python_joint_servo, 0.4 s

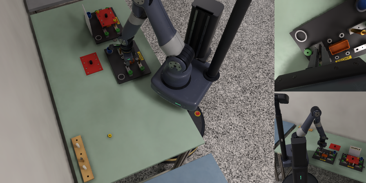R joints 85 39 119 0 22 -42, 88 -304 897, 0 -1 -100, -68 -74 0, 11. Torso joints 585. Base. Camera 800 259 2134, -41 -28 -87, -56 83 -1
arm.servo_j([1.480, 0.676, 2.079, 0.000, 0.381, -0.737])
arm.gripper.move(0.011)
torso.move(0.585)
base.move(0.000, 0.000, 0.000)

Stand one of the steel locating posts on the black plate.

arm.servo_j([1.479, 0.695, 2.076, 0.000, 0.364, -0.736])
arm.gripper.move(0.007)
base.move(0.000, 0.000, 0.001)
